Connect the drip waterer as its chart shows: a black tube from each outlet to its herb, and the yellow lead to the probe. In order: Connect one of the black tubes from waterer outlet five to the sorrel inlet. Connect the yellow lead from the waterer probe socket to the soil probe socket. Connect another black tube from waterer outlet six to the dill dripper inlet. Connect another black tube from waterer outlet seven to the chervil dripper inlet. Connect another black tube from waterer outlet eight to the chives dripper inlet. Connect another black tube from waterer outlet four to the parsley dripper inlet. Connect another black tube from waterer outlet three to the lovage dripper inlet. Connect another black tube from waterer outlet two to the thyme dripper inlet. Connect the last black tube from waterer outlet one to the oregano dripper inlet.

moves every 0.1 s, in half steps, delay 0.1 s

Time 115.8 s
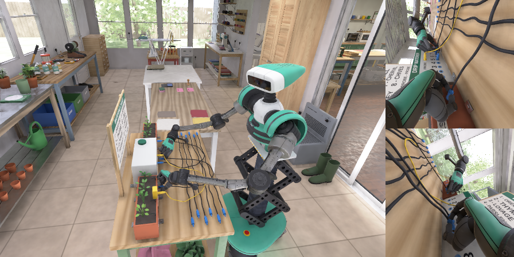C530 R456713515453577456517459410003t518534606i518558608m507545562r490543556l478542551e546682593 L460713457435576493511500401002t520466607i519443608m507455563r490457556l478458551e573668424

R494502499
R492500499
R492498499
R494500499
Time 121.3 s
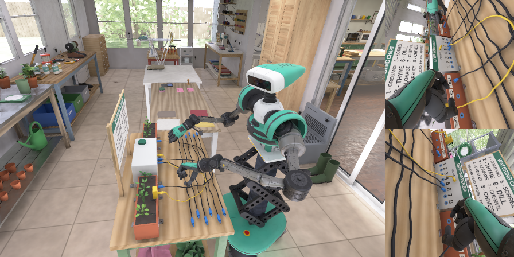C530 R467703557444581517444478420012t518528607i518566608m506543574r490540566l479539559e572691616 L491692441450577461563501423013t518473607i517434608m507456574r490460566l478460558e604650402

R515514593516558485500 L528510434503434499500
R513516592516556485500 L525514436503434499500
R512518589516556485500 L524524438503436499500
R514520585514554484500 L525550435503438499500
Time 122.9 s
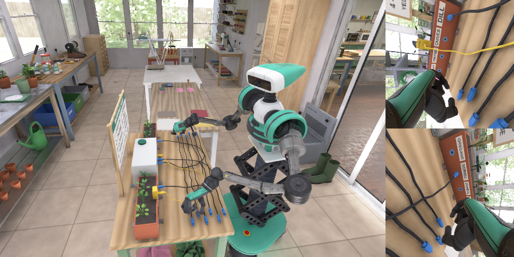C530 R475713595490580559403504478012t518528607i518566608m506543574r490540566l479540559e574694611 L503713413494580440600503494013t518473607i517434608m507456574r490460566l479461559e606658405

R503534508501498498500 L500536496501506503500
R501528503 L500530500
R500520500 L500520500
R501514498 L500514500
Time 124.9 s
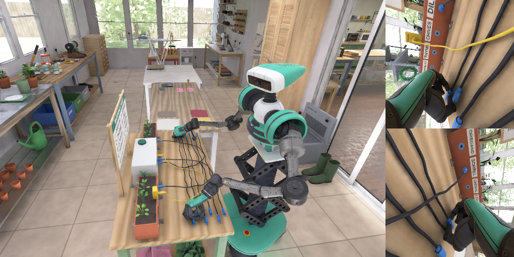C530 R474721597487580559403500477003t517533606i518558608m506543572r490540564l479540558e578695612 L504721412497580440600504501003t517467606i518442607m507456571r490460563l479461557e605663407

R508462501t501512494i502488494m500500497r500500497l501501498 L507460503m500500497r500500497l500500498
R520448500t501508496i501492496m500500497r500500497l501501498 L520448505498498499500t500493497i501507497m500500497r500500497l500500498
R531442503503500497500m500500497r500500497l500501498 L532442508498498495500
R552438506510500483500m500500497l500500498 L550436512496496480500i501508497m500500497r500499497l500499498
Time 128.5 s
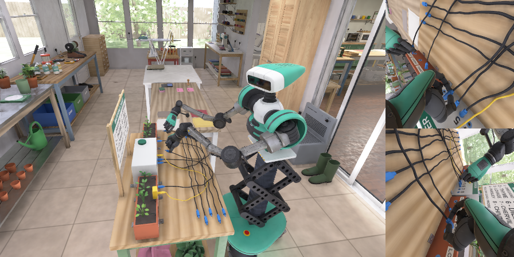C530 R450705587441580491516500401003t517534607i520557608m506545563r490543556l478542551e549682601 L462704523446572457514458411002t518466606i520443608m507455563r490457556l478458551e549663466

R473508497 L473510492
L488506497
R500500500t503514493i502486491 Lt502488494i501513492
Rt502509496i500490494 Lt502493497i501509495
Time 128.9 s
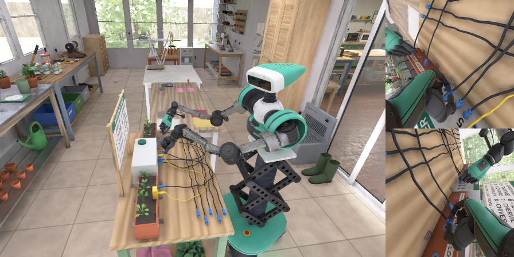C530 R446707587441580491516500401003t517534607i520558609m506545563r490543556l478542551e547680601 L457706522445573458514459410002t518466606i520443608m507455563r490457556l478458551e549662468

Rt502507496i501492495 Lt502495498i500507496
Li499507495
hold
Li500507496
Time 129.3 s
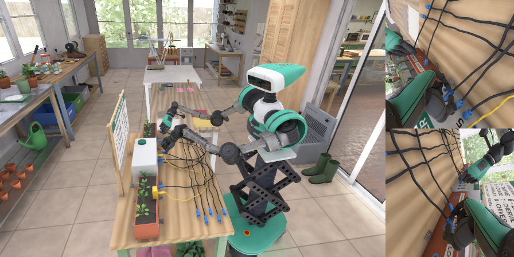C530 R446707587441580491515500401003t518533607i518557608m506545563r490543556l478542551e547680601 L457706522445572458514459410002t519466607i520443608m507455563r490457556l478458551e549663468

R500500500 L500500500
R499512497499498497500 L498516499500490500500
R500524496501496494500 L496534498500482500500
R497532497501496492500 L496542500499478502500
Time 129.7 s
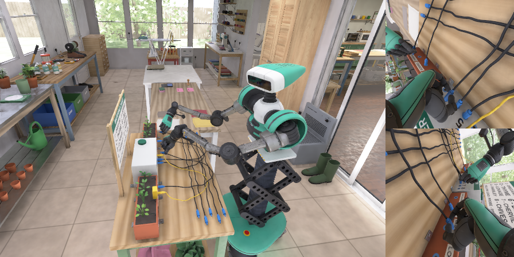C530 R446708586442581490516500401003t518533607i518557608m506545563r490543556l478542551e546679600 L457708522447572456518459411003t520467607i519443608m507455563r490457556l478458551e549663469

R495530498501496494500 L494538499499482502500e499498517
R495520498502498496500 L489526500501488503500t499492496e494488513
R495510496 L484512497e492484512
R493502497 L486502498e493486510
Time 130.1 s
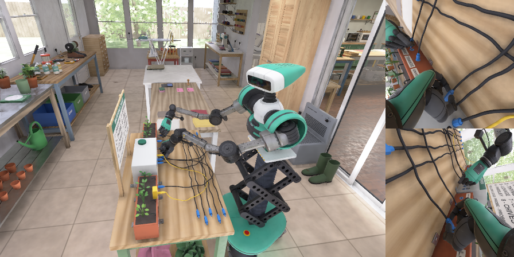C530 R445714586445583490518500402003t518533606i518557608m506545563r490543556l478542551e544677600 L455715521451572450528459413003t519467607i519443608m507455563r490457556l478458551e548662473

R492500499 L490500498i501508496e493486506
R494498499 L492500499e494488504
R494498499 L494500499e494488504
R494498499 L494500499t500491496i502509496e495490502
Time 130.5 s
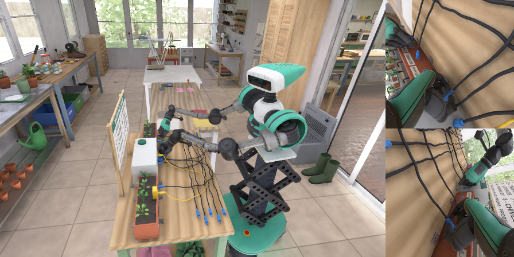C530 R443714585445583490518500402002t518534606i518557608m506545563r490543556l478542551e542675599 L453716521451572451528459413003t519467607i518443608m507455563r490457556l478458551e547659474

R494498499 L495498498t500492496i502508496e495490502
R496498500494500504500 L496498498499504502500t500491496i502509496e495494496
R494496499486500511500 L496496498498508504500t500489495i502510495e497494488
R496496500483500514500t500508497i502492496 L498494499499510506500t500488494i501512493
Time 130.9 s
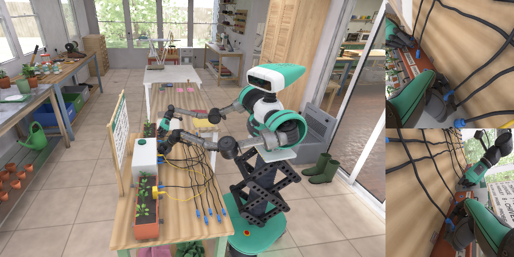C530 R442714585444582487519498402003t519534606i518557608m506545563r490543556l478542551e542676599 L452715521450571451527459413002t518466607i520443609m507455563r490457556l478458551e546658473

R493494501484500517500t499509496i502490495 L498492499499510506500t500490495i500510494
R494494499499502517500t499511495i502489494 L500494500499512508500t500488494i498511493
R493496497513502515500t500513494i502487493 L499494502497512507500t501486493i498512493
R495498498514500508500t500514492i503486491 L497490501489512506500t501485492i502515490
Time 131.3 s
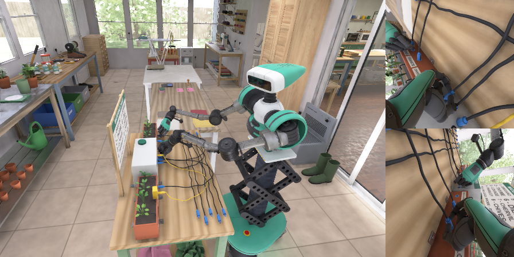C530 R441713585435574484519495402003t519534607i518557608m506545563r490543556l478542551e545680599 L452714521443568454522459411002t518466607i519443609m507455563r490457556l478458551e547658469

Rt500516491i503485490 L496488500480512506500t502484490i504517488
R498498499502500501500 L495490502478512505500t501484491
L493490501480512504500e494482513
R498500499 L492490499501508507500e498490486
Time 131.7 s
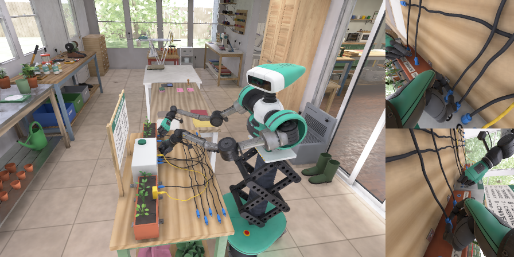C530 R441713585433573487519500402003t518534607i519557608m506545563r490543556l478542551e546680599 L452713522437560451516449416003t519467607i518443609m507455563r490457556l478458551e546656471

L491490496524504509500
L493496490526502505500
hold
hold
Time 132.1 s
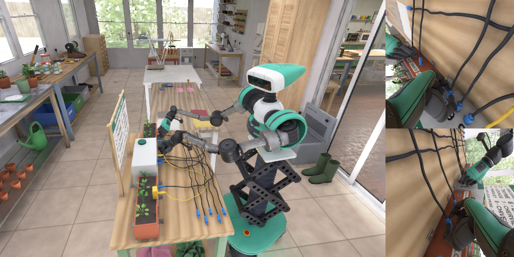C530 R441713585433573487519500402003t518534607i520557608m506545563r490543556l478542551e545679599 L451712522433563460515459410003t519467607i518443609m507455563r490457556l478458551e547657465

Lt499484490
Rt501518490i502483488 Lt499482489i504519486
R495498496t502523485i504478483 L494496493t500476485i506523482
R493498497 L493496490t500476484i506524481
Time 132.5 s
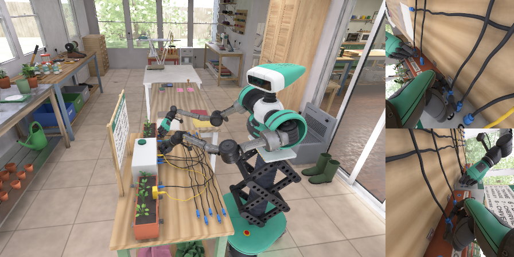C530 R441713585433573487519500402003t518534607i520557608m506545563r490543556l478542551e545679599 L451712522433563461515459410003t519467607i519443609m507455563r490457556l478458551e547657465

R491498496t502524484i504477482 L490498489
R488500497 L488498488
R486500498i505477483 L486496487
R484500497 L484498486i505524480
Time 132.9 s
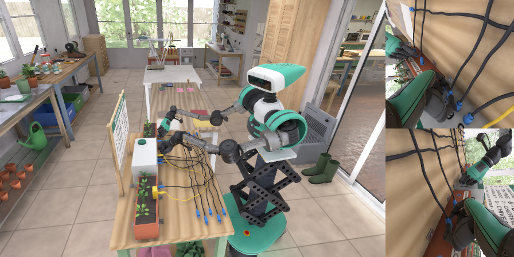C530 R440713585434574487519499402003t518534607i519557608m506545563r490543556l478542551e544678599 L451712522433563461514459410003t519466607i518443609m507455563r490457556l478458551e547657465

R484498497 L482498487
R484500497 L482498487
R481500498 L482498487
L481498485
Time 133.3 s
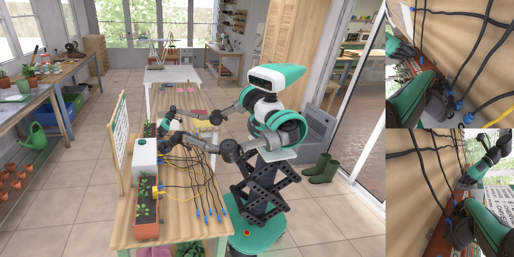C530 R440712585434574487519499402002t519534607i519557608m506545563r490543556l478542551e543677599 L451712522433563461514459410003t518466607i519443609m507455563r490457556l478458551e547657466

R484502497 Lt502475484i504523482
R486504498 L479498484
hold
R487504499 L478500486
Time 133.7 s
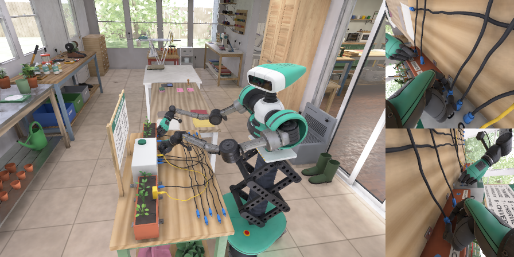C530 R439712585433573487519499402002t519534607i518557608m506545563r490543556l478542551e543676598 L450712521433563461514459410002t519466607i519442609m507455563r490457556l478458551e547657466

hold
hold
hold
R494500499t500520488i504481487 L494498493t501480488i503520487
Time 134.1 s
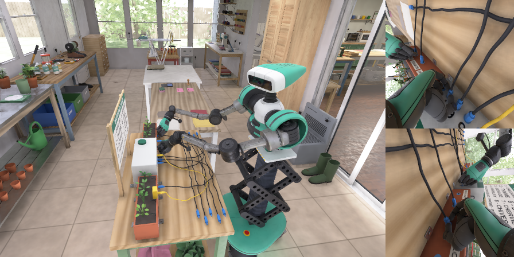C530 R439712585434574487519499402002t519534607i518557608m506545563r490543556l478542551e543676598 L449712521433563461514459410002t519466607i519442609m507455563r490457556l478458551e546657466

R500498500t500508496i502492496 L501500498t500492496i501509496
R502498501t500499500i500501500 L503500499t500501500i500500499
Lt500502500i500499500
R504494500t500498500i499502500 L504496500t500502500i500498500
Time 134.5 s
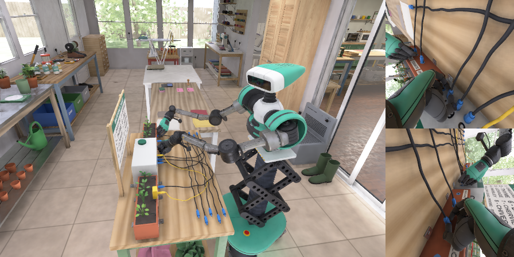C530 R439712585433573487519500402003t519534607i519557608m506545563r490543556l478542551e543678599 L450712521433562460515459410003t519466607i519441609m507455563r490457556l478458551e546657465

R508490501t500497500i499503500 L507490503t500503500i500498500
R514484502t500495500i499506500m500499502r500499502l500499501 L520478505t500505501i500494499m500500501r500500501l500500501
R522478505t499495501i499507500m500499506r500498504l500499504 L534466507t499505500i499493499m500501505r500502504l500502504
R538468508t499497500r500497505l500499503 L555444510t499503499i499496499m500502507r500501503l500501503
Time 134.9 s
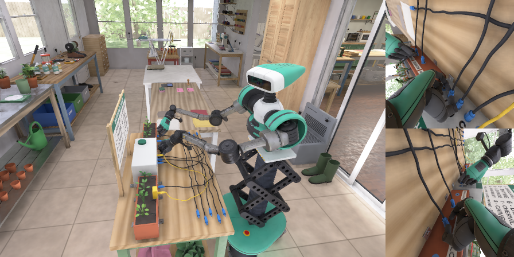C530 R441710585433573487519500402009t519529607i518562608m506544564r490542557l478541551e546680600 L452709522433563460515459410010t519471607i519436608m507455563r490457557l478458551e547657462

R551460514500504500500m500500506r500499506l501499505 L573426509m500502508r500502506l501502505
R551470512498520499500m500500506e551546499 L582420502500498500500t499500500i499500500m499500506l500500503
R543484511497536497500r500501503l500500503e559552487 L584428485502490501500m499499504r500500504l500500503
R537494510495546496500m500500503r500500502l500500502e561552482 L573454445505470502500r500500502l500500502
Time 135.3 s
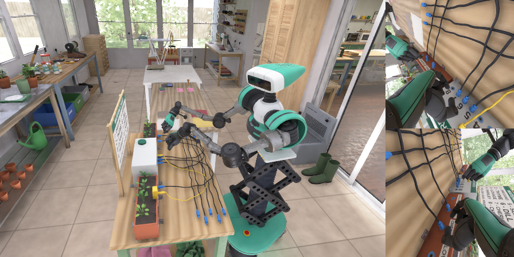C530 R450703588433574493509499400013t518527607i517566608m506543572r490541563l479540557e556689600 L467695523433562460516460410012t518473606i518434608m506457572r490460563l478460557e549654450

R538496513495550498500r500500502e564548481 L560482402511452505500r500500502e536506422
R540498514496550498500e564542476 L552500376515442507500m500500501r500500502e547512416
R541500516497550497500r500499501l501500501e562534489 L551504369515440507500l501500501e554514419
R541504516497550497500e562526500 L550506367515438507500r500500501e558512425
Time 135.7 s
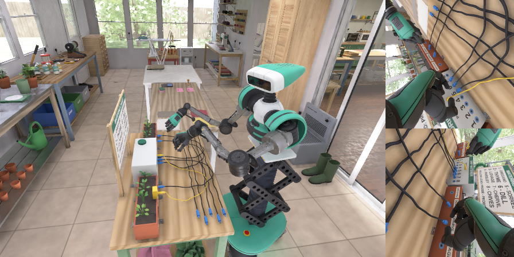C530 R458703592435575515474497403013t518527607i517566608m506543574r490541565l478540559e569698596 L480691503445564446546469417013t517473607i517433608m506456574r490460565l478460558e558656433

R540506518497550497500l500499501e559522505 L548506366515438507500
R539508516495548498500e555518501 L548506366514438508500
R538510517495548498500e551514499 L548506366514440508500
R538510517497550497500e547510504 L549506364515440507500
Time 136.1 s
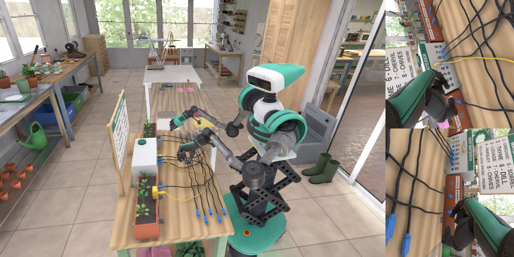C530 R467704596446577534442495418013t518527607i517566608m506543574r490540566l478539560e581701597 L491692475468568434578481441013t517473607i517433608m506456574r490460566l479460559e572657419

R538514517497550497500e542506510 L547510363515438507500
R538516517497550497500e536506512 L545524367515440507500
R536516518497548497500e528506497 L545538371513444506500
R534514518497544497500e522506490 L541556380511448505500
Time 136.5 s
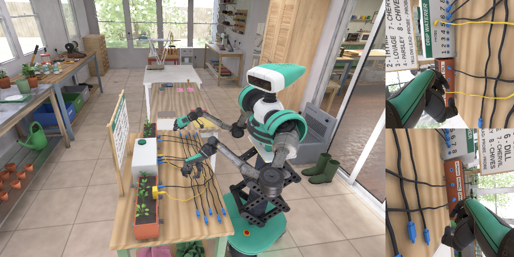C530 R475707601462578549417495444013t518527607i517566608m506543574r490540566l478539560e588703598 L502696447492575434597490476013t517473607i517433608m506456574r490460566l479460559e587655409

R528512515497538497500e516502494 L535566395510454507500
R521510512497530497500e510500502 L527558422506466505500
R514508508499520497500e504500506 L519538449505478502500
R506506505e503500503 L509520476502488501500
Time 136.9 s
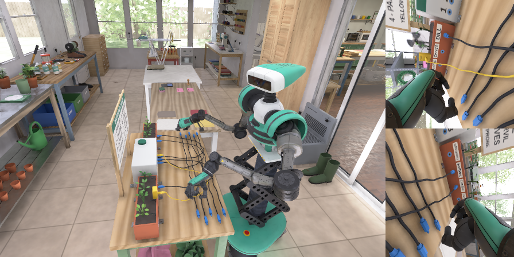C530 R481709604476580555406495466013t518527607i517566608m506543574r490540566l478539560e591703598 L509708428508579439600494505013t517473607i517433608m506456574r490460566l479460559e596654405

R502504501e502500501 L503510493500496500500
R501502498500500500500e502500501 L500502500
hold
R500500500
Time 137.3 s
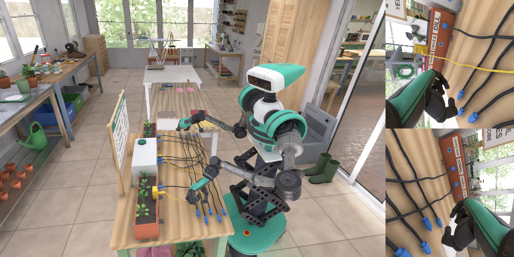C530 R482710604478580556405496468013t518527607i517566608m506543574r490540566l478539560e591703598 L510710426509579440600494508013t517473607i517433608m506456574r490460566l479460559e596654405

hold
R499502502 L500502500
R495510506500498500500 L501510492
R492522512500496500500 L502522486
R492534514500494500500 L504532482
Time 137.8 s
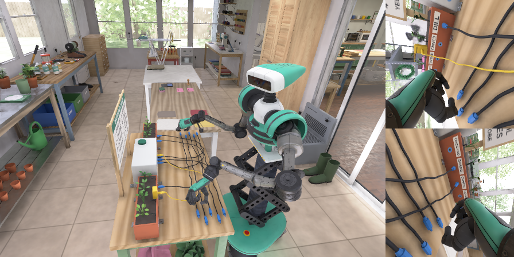C530 R481711605477580556406496467013t518527607i517566608m506543574r490540566l478539560e591703599 L510712425509579440600494508013t517473607i517433608m506456574r490460566l479460559e597654405

R492538514 L503536484500502500500
R494536508 L502534490
R497530503499498502500 L500530496
R500522500 L500524500
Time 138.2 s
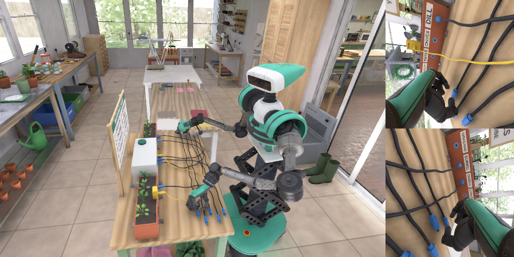C530 R480719607476580555406496465013t518527607i517566608m506543574r490540566l478539560e593703600 L510719423509579440600494507013t517473607i517433608m506456574r490460566l479460559e598656405

R500514500 L500514500
R500506500
hold
hold
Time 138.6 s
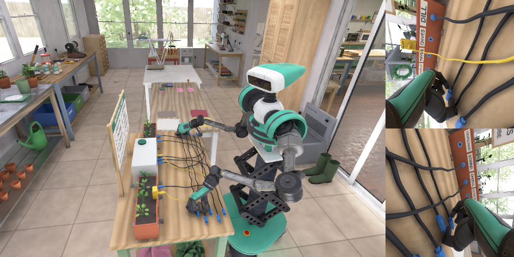C530 R480721607475580555407495464012t517528606i517566608m506543574r490540566l478539560e594703600 L510721423509579440600494507013t517473607i517433608m506456574r490460566l479460559e598656406

hold
R501500498500502500500t501503500i501497499 L500502504500500504500t500497500i500503500
R500498496500504500500t501505500i501494499 L502502510499500508500t500495500i501505500
R500498496500504500500i501495500 L503502508499500508500i501505500
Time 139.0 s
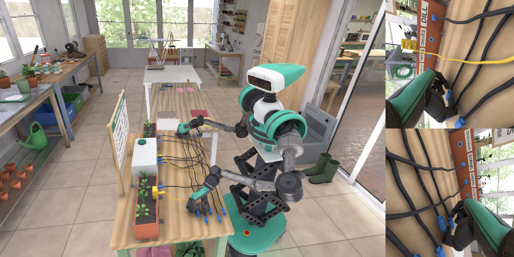C530 R480721607476580555406495465009t517530606i518563608m506543574r490540566l478539560e594703599 L510721423506580440600497507009t517470607i517435608m506456574r490460566l479460559e598657406

R500498500500504500500t500503500i500495500 L501502503499500506500i501505500
R500500500i500495500 L500502500t501498500i501505500
Rt500502500i500495500 L500502500499500502500i500505500
Rt500500499i500498499 Lt501497500i500505500
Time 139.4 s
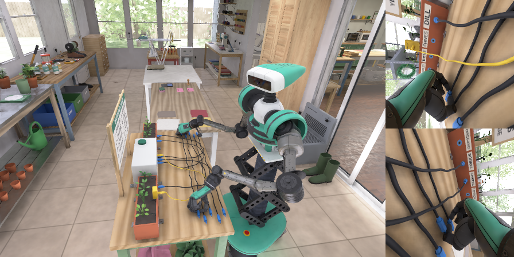C530 R480721607477580556406495467004t517532607i518558608m506543574r490540566l478539560e593703598 L510721424504580439600500507004t517468607i519441608m506456574r490460566l479460559e599657406

Rt501507496i501493495m500500498r500501498l501501498 Lt501501499i500501499
Rt502513493i503488492m500500497r500500497 Lt501494497i501506497m500500499r500500498l500500499
Rt502514493m500500497r500500497l501501497 Lt502488493i502512493m500500497r500500497l500500497
R500496500t502515492i502486492m500500497r500500497 L500498500t503484492i503515492
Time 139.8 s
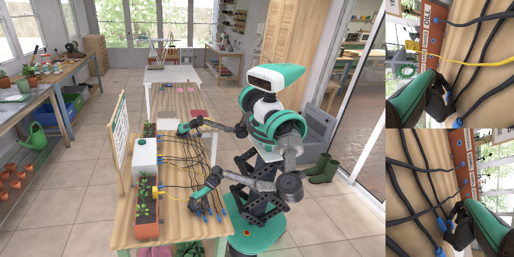C530 R480721607476580556406495467001t517534605i524557607m506543571r490540563l479540557e593703598 L510721424504579439600500507003t517467606i518442607m506456573r490460564l479460558e599657406

R502494501i498486492m500500497r500500497l500500498 L502492501m500500497r500500497l501500498
R504478500m500500497r500500497l500500498 L504476502i503515491m500500497r500500497l501499498
R509460500t504513493i503486492m500500497r500500497l500500498 L508460501t502487493i503512493m500500497l501499498
R519446502502500496500t502508495i502491495m500500497l500501498 L517446506499500497500t501492496i501508496m500500497r500500497l500500498
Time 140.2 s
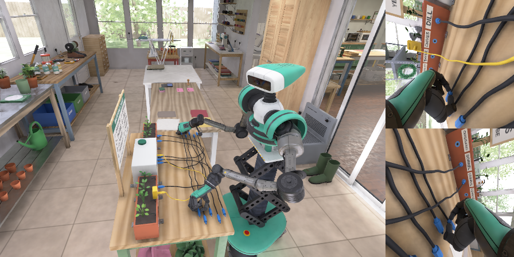C530 R481717606477580555406495467002t518534607i518558608m506544567r490540560l479540555e593703599 L511717424504579439600500507002t518467607i520443608m506456569r490460561l479460555e600655405

R531440503505502494500t501507496i501493496m500500497r500501497l500501498 L529438509499500493500m500500497l500500498
R552436506512506479500i501492496m500500497l500501498 L548432511497498479500t501491496m500500497r500499497l500500498
R571434508520508465500t501509495i502491495m500501498l500501498 L567430513494496464500t501489494i502510494m500500497l500499498
R589442512526510457500t500511494i502489494r499501499l500501498 L582438518492496455500t500488493i502511493r500499498
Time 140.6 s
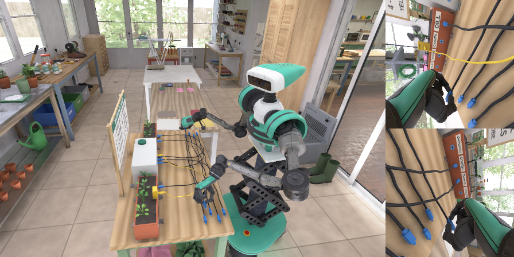C530 R491704607489578562405510470003t519533607i518558608m506544564r490541557l478541552e590702601 L521704426515577438599487508002t518467607i518443608m506456565r490459558l479459552e602650403

R601456515527510455500t500512493i502488493m500501499 L595452519492498450500t501486492i503513493m500499498r499499498l500499499
R605474515525510454500t501514492i503487492r500501499 L599472519491498452500t501485491i503514491e495486498
R602488513524510456500t501515491i503486491r500502499e505502494 L596486517492496455500t501483490i503515490r499499499
R569496489514498469500e511514452 L558494518495508467500r500499499
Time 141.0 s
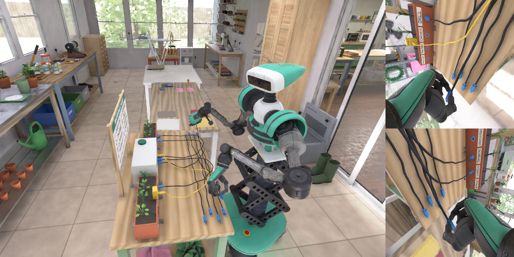C530 R513697610515565575411542481003t519533607i518557608m506545563r490542556l478542551e588701604 L541696430538564433590458511003t518467607i519443608m506455563r490458556l478458551e601647402

R522496453500480487500e505514445 L507496519499526482500
R477496419486464502500i502486492e490508469 L459500517505540498500i502515491
R447494403478454514500t500511493i502489494e482502481 L427498515510550507500t501488493i501512493
R433496397472448518500t500513492i501488493e483500488 L413498513512554512500t502486492i502513492r500499500
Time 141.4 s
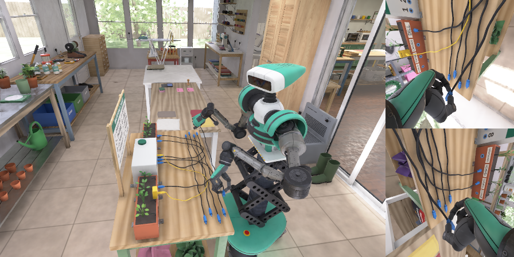C530 R510696596499569572419541459002t519534606i521557608m506545563r490543556l478542551e588703596 L535696433523564427587453487003t517467607i519443608m506455563r490457556l478458551e601646402

R429498395469446521500t501514492i500487492e481496507 L409498511512556517500t502484491i503515491
R431500396469446521500t502514492i500485491e483494514 L410500510514556517500t502483490i504516490
R432504399467448520500e487498500 L412504510515556516500
R434504404464448517500 L415506508518556515500
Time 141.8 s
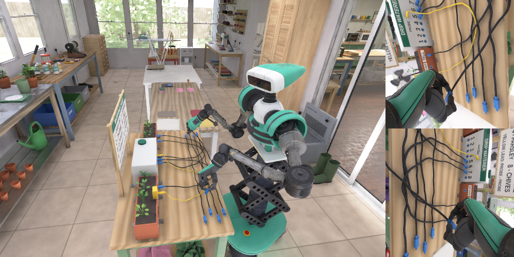C530 R494697574466580549436519425002t517534606i518558609m506545563r490543556l478542551e583702596 L516696436488571431579464450003t518467607i518443608m506455563r490457556l478458551e602645401

R437506412462448516500 L421508506521554512500
R439508417461446513500 L425508505522552510500
R438512419461446513500e470488517 L425510505522552510500
R438514419461448513500e461484518 L423512505524554511500
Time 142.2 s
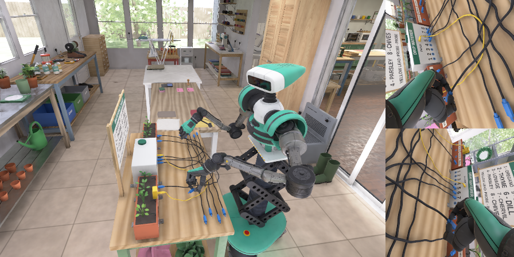C530 R481699555447584511468493405002t518534606i518558609m506545563r490543556l478542551e578701596 L499699438461578451556478420003t518467607i518443608m506455563r490457556l478458551e602645402

R437516421459448512500e452484498 L421514504524554511500
R437516425460450510500e445484477 L425514501524550511500
R437516430462452511500e435476475 L428512498522548510500
R442514443472464509500e436470486 L435512499516536509500
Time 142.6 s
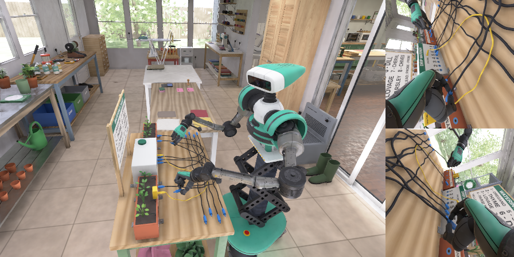C530 R468703537444578470504467406002t518534606i518557609m506545563r490543556l478542551e567697593 L483702439444581481525495403003t518467607i518443608m506455563r490457556l478458551e593650405

R447514463481480507500e444470488 L441512499510522507500
R450512479492492503500 L448512498505510504500t501486492i503513492
R455512488 L453512496t500491495i502509495m500499499r500500499l500500499
R468510494 L469510497t500492495i502508495
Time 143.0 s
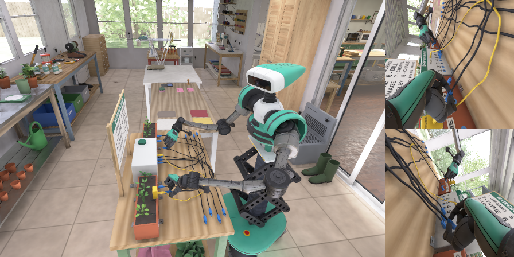C530 R457705531446573459514460410002t518534606i518557609m506545563r490543556l478542551e556691590 L471705439440580491515500401003t518467607i518443608m506455563r490457556l478458551e583655411

R483506499t502512494i503488492 L486506498t501491496i502508496
R496502500499500502500t501507496i502492495
Rt501506497i502493496
R502500501i501493496 L500500500
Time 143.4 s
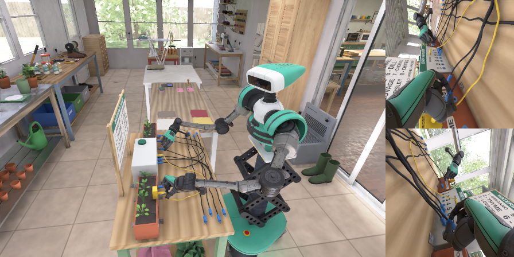C530 R455706531446573458514459410003t518534606i519557608m506545563r490543556l478542551e555690589 L469706439440579491515500401003t518467607i519443609m506454562r490457555l478458550e581656412

hold
hold
R498516499501496494500e488490508 L504514502501502498500
R497532497502492490500e477482512 L508528501502502496500
